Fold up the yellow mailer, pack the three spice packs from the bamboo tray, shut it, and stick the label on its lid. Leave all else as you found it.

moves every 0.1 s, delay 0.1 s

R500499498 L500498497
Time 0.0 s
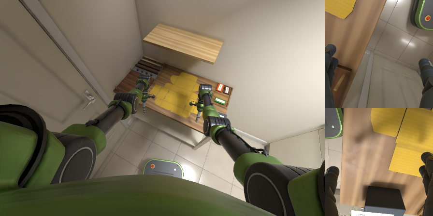C561 R571720359500600500512500599126t500425646i512574647m488574647e564633295 L463720378500600500488500401126t500575645i512426647m488426647e456622320 E508561

R497501499501495500500 L501497497500505500500
R493504501502487499500 L503497496501513500500
R489506502503480498500 L504496495501520501500
R487506501504477498500 L504496494501523501500
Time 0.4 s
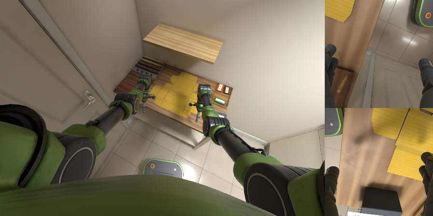C561 R569721359500600501504499600126t500425646i512574647m488574647e563634295 L464720378500600500479500402126t500575645i512426647m488426647e457622319 E508561

R486504499504476498500 L505495494502524501500
R486502497504476498500 L505495493502525501500
R486499495503476498500 L505494492502525501500
R486496495503476498500 L505494493502525500500
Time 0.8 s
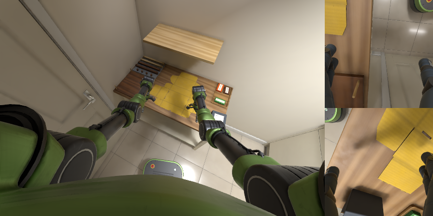C561 R565722359502600506476495597126t500425646i512574647m488574647e559636292 L466718377499600502452502412126t500575645i512426647m488426647e459629312 E508561

R485494493503476498500 L504494493503524500500
R484493492502476498500 L505494493503524500500
R484491491502475497500 L505494492503524501500
R484490490502475497500 L505493492503524501500
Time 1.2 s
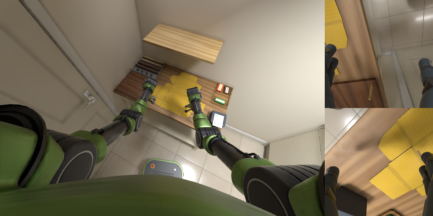C561 R560721357502600509449493586126t500425646i512574647m488574647e555641284 L467717375500600505429504429126t500575645i512426647m488426647e460636304 E508561

R484489489502476497500 L505493491503525501500
R484487488502476498500 L504493491503525501500
R484486488502476498500 L504492490503524501500
R484486487502476497500 L505492491503524501500
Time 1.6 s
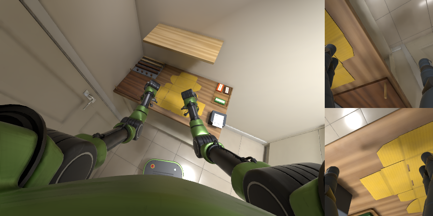C561 R554717354501599512426493567126t500425646i512574647m488574647e552646276 L469714373501600508412505453126t500575645i512426647m488426647e460642295 E508561

R484486487502476497500 L505492491503524501500
R484485487502476497500 L505492491503525500500
R484485487501476497500 L504492491503525500500
R484485486501476497500 L504491490503524501500
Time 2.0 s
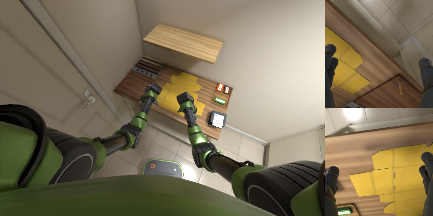C561 R549712350501599515410494543126t500425646i512574647m488574647e551650266 L471712370504599511402506481126t500575645i512426647m488426647e460647286 E508561

R483485486501476497500 L504491490503524501500
R484484487502476498500 L505491490503524501500
R487487490501481498500 L505492490502524501500
R493492493501488499500 L505491491503524501500
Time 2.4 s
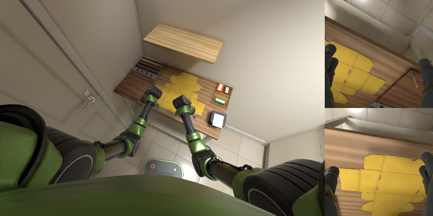C561 R543707346500599516401497516126t500425646i512574647m488574647e551652258 L473709367506599513401505510126t500575645i512426647m488426647e458650278 E508561

R497497497 L504491491503524501500
L504491491503524501500
L503493492502519501500
L502496495502512500500
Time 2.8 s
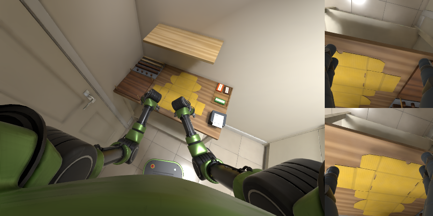C561 R542706345499599517400498509126t500425646i512574647m488574647e551653255 L474706365508599514407503537126t500575645i512426647m488426647e455652270 E508561

L501498497501505500500
hold
hold
hold
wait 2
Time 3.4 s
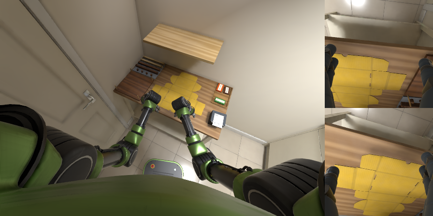C561 R542706345499599517400498509126t500425646i512574647m488574647e551653255 L475706364509599514410502544126t500575645i512426647m488426647e454653267 E508561

R500499498 L500499498
hold
R500499498
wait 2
B501500499
B507502496
B516505491
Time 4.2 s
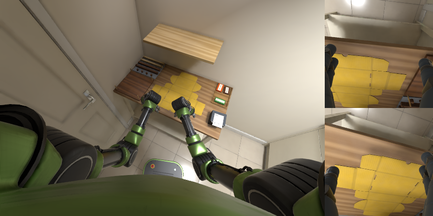C561 R542706345499599517400498509126t500425646i512574647m488574647e551653255 L475706364509599514410502544126t500575645i512426647m488426647e454653267 E508561

B528508485
B537510480
B545511476
B550512474
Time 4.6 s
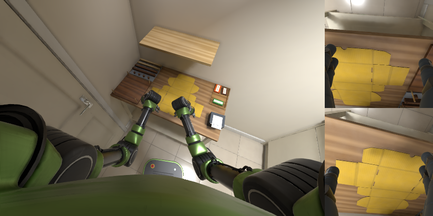C561 R542705347499599517400497509126t500425646i512574647m488574647e551653258 L475705365509599514410502544126t500575645i512426647m488426647e454653270 E508561

B552513472
B551513472
B547512474
B541511477
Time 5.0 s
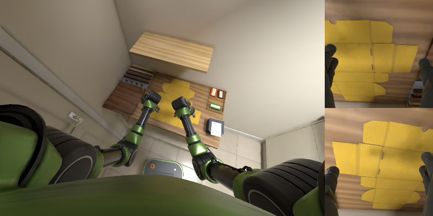C562 R542706345499599516400498509126t500425646i512574647m488574647e551653254 L475706363509599514410502544126t500575645i512426647m488426647e455653266 E508561

B533509482
B524506487
B513503493
hold
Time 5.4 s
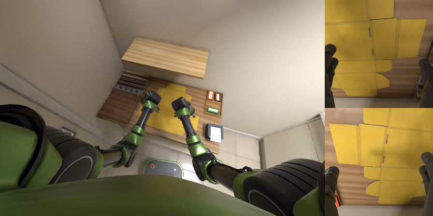C562 R542706344499599516400498509126t500425646i512574647m488574647e552653253 L475706362509599514410502544126t500575645i512426647m488426647e455653265 E508561

hold
hold
hold
hold
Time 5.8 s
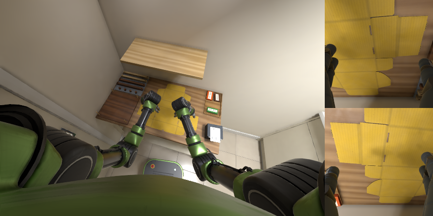C561 R542705345499599517400497509126t500425646i512574647m488574647e551653255 L474705363509599514410502544126t500575645i512426647m488426647e454653267 E508561

hold
hold
hold
hold
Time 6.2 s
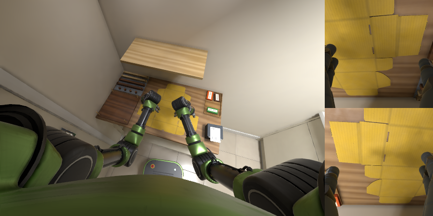C561 R542706345499599516400498509126t500425646i512574647m488574647e551653254 L475706364509599514410502544126t500575645i512426647m488426647e455653267 E508561

R501511498498499501500 L500511498498501500500
R501525500496498502500 L500525501496503501500
R502543502493496502500 L500543503493504502500
R503554502492495503500 L500554504491505502500
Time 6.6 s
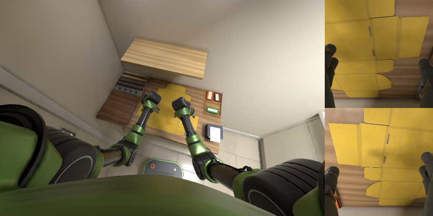C561 R542709346498599515400497508126t500425646i512574647m488574647e551653256 L475709364509599512411503545126t500575645i512426647m488426647e455653269 E508561

R503558501491495503500 L499558503491505502500
R503555500492495503500 L499555502492505502500
R502546498 L499546500495504501500
R501537497 L500537498
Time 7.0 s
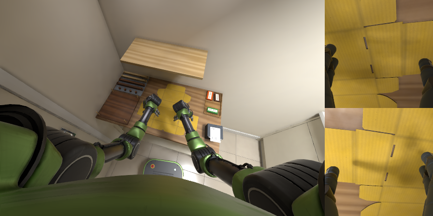C561 R543730345494600503400494502126t500425646i512574647m488574647e550650264 L474730365507600500414506550126t500575645i512426647m488426647e458650278 E508561

R500526498500499501500 L500526497
R500518498 L500518498
R500510499 L500510498
hold
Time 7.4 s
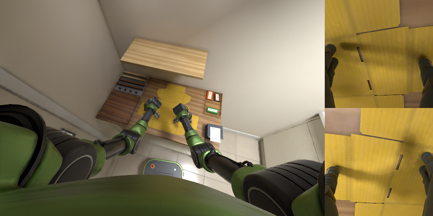C561 R543739345493600502400493501126t500425646i512574647m488574647e549650266 L474739365507600498414507551126t500575645i512426647m488426647e459649281 E508561

R500502499 L500502499
hold
hold
R501502496 L500501496
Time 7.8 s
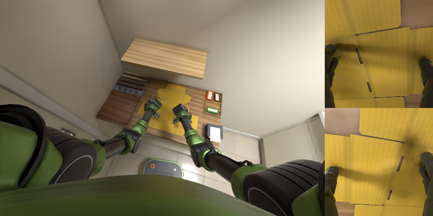C561 R543740346494600502400494501126t500425645i512574647m488574647e549649268 L474740365506600499414506551126t500576645i512426647m488426647e459649282 E508561

R501502492 L500502492
R501503484 L500502484
R502503475 L501503476t500498501
R503503467 L501503467
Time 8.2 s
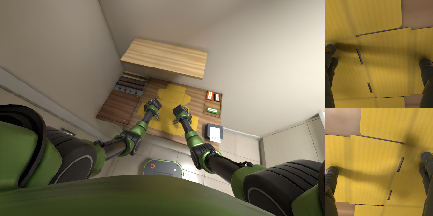C561 R543740343494600503400494500126t500424645i512574647m488574647e549650265 L475740362506600499414505552126t500577645i512426647m488426647e459649279 E508561

R503503462 L502502462
R503503459t500501501 L502502460t500497501
R503503459 L502502460t500496502
R503503462 L502502463
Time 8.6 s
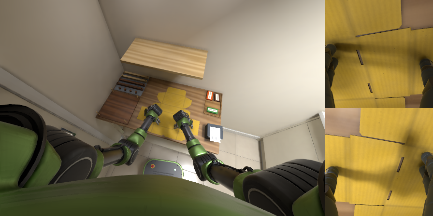C561 R544740332495600503400495500126t500424645i512574647m488574647e552653255 L476740351506600500415505552126t500576645i512426647m488426647e456653270 E508561

R503503467 L501502467498499499500
R502503474t500502501 L501503474
R502503481 L500503481t500496501
R501503487t500503501
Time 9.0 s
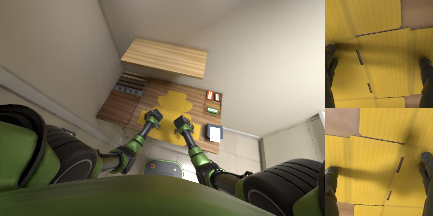C561 R545740323495600503400495500126t500424645i512574647m488574647e555655244 L477740342505600500414505551126t500576645i512426647m488426647e453654261 E508561

Rt500503500
L499502496t500496502
hold
Rt500503501 Lt500495502
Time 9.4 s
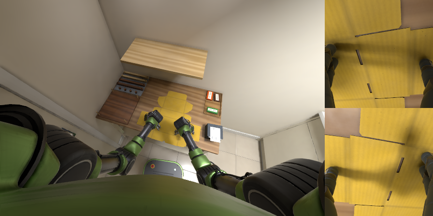C561 R545740321495600503400495500126t500424645i512574647m488574647e555655242 L477740340505600500414505551126t500576645i512426647m488426647e452655259 E508561

Lt500495502
R500497496t500511501i500492500m500492500 L499497496t500490501i500509500m500509500
R500487496t500514501i500488500m500488500 L500486496499500499500t500487500i500512500m500512500
R503478505500502501500i500489500m500489500 L502478494501503500500t500487500i500511500m500511500
R508474520500503499500t500508502i500496501m500496501 L504475491504508502500t500489499i500511499m500511499
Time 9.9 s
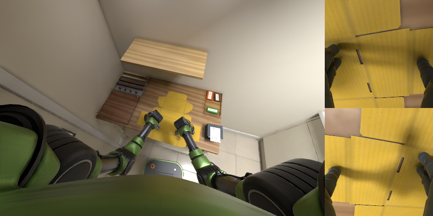C561 R545739320494600502400494500118t500432645i512567647m488567647e556655241 L476739340505600499414505551118t500568646i512434647m488434647e452655258 E508561

R514479536499505497500t500520502i500486502m500486502 L506480486505513503500t500489500i500511500m500511500
R519487550499506496500t500500499i500499500m500499500 L507488483506515504500t500488500i500511500m500511500
R519500548498506496500t500507500i500495500m500495500 L508494481507515505500t500487500i500512500m500512500
R515515535499505497500t500490498i500505498m500505498 L509497480508516505500t500488500i500512500m500512500
